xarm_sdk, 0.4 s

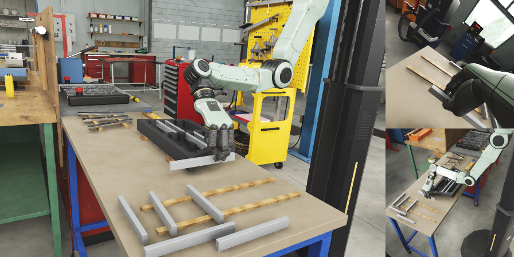R 486 340 84, -1 5 -100, -33 94 5, 7, tips 20 41 148, 30 67 150, 8 67 150, -13 48 74. Base. Camera 667 1161 398, -12 -95 -28, -99 11 5
arm.set_servo_cartesian([486.4, 339.6, 83.6, 177.2, 0.3, -161.0])
arm.set_gripper_position(49)
arm.move_thumb(19.7, 41.4, 148.3)
arm.move_index(30.2, 67.4, 149.9)
arm.move_middle(8.4, 66.8, 150.1)
arm.move_ring(-13.2, 48.5, 73.5)
base.move(0.0, 0.0, 0.0)

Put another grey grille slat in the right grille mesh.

arm.set_servo_cartesian([514.0, 280.8, 122.5, 177.1, 0.2, -175.8])
arm.set_gripper_position(0)
arm.move_thumb(21.4, 58.9, 142.6)
arm.move_index(28.7, 59.1, 147.0)
arm.move_middle(7.5, 57.3, 145.9)
arm.move_ring(-13.2, 49.6, 70.1)
